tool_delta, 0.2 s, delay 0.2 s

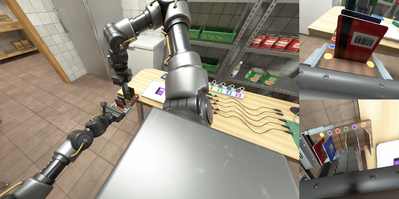R -144 391 462, 0 100 0, 44 0 90, 0. L -166 484 419, 42 25 87, 90 0 -44, 88. Camera 500, 0 71 70, 100 0 0

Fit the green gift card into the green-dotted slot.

R500499504500500500500 L500500500500500500490
